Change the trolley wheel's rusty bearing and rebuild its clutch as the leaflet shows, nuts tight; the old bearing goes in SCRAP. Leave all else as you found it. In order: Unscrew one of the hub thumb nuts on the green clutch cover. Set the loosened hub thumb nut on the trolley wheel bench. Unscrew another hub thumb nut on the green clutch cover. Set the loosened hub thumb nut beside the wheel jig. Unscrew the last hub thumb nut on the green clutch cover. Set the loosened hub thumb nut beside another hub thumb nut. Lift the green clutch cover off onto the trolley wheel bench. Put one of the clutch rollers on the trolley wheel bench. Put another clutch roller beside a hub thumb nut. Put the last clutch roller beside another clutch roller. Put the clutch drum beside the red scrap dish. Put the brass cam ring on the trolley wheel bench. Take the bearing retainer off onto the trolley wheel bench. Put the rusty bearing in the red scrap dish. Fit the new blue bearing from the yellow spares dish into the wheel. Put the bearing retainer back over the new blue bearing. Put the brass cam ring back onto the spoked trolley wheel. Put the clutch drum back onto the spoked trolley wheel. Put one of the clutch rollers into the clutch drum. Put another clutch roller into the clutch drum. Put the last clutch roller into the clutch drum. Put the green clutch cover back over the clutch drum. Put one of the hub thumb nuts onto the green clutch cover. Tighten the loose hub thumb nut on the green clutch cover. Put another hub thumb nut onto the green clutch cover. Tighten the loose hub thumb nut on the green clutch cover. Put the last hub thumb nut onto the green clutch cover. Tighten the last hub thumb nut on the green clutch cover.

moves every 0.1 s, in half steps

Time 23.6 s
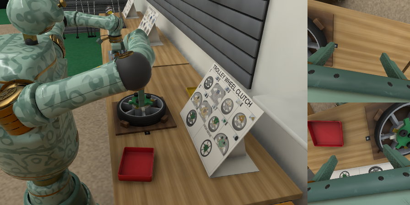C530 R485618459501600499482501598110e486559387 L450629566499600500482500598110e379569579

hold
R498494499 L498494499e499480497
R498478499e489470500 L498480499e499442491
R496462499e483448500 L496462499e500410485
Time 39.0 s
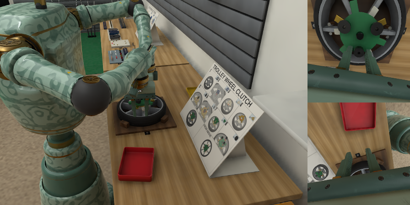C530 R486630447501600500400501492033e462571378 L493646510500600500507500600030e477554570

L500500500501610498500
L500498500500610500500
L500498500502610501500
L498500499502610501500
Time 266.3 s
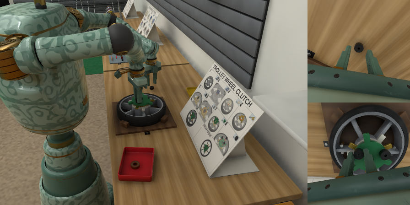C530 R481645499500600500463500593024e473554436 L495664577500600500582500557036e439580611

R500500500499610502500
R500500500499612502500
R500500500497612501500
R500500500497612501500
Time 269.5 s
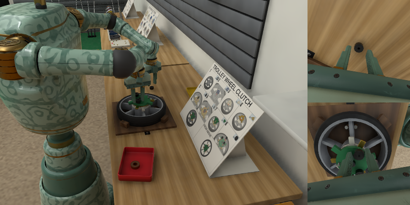C530 R481645499500600500412500453030e474571429 L495664577500600500582500557036e439580611

R499498502503392499500
R500500500503392499500
R498498499501394498500
R498498499500394500500
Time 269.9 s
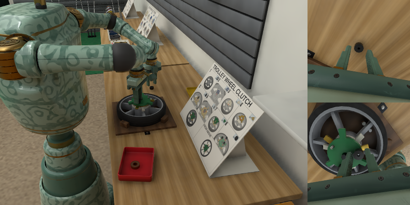C530 R480645499500600500473500404030e474567431 L495664577500600500582500557036e439580611

R500498500500394500500
R500500500500394500500
R500498500501394498500
R500498500503394499500
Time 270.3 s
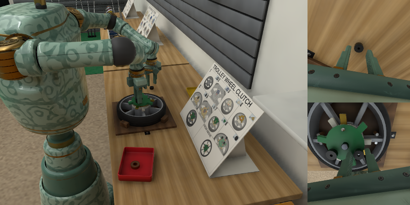C530 R481645499500600500549500413030e474563432 L495664577500600500582500557036e439580611

R498498499502394501500
R498500499500394500500
R500500500500394500500
R500498500501394498500
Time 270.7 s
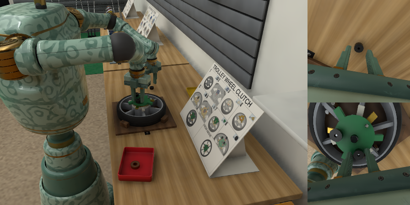C530 R481645499500600500597500474030e474560434 L495664577500600500582500557036e439580611

R498498499501394498500
R498498499502394501500
R500498500502394501500
R500500500501394498500
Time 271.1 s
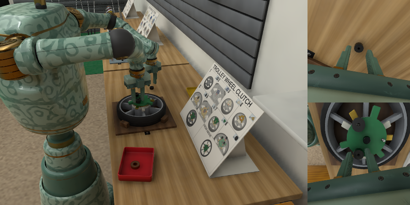C530 R481645499500600500586500550030e474557434 L495664577500600500582500557036e439580611

R498500499500394500500
R498498499500402500500
R500498500500438500500
R500500500500476500500
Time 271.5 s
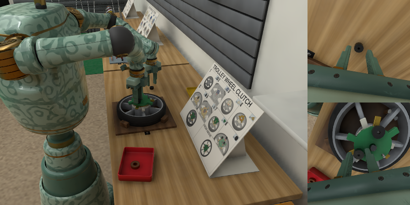C530 R481645499500600500545500589030e473556435 L495664577500600500582500557036e439580611

hold
R498500499500500500470
hold
R500498500
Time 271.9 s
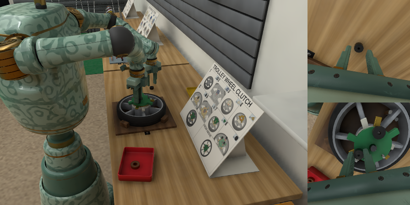C530 R481645499500600500544500590022e473556435 L495664577500600500582500557036e439580611

hold
R500498500500508500500
R500498500500546500500
R500498500500588500500
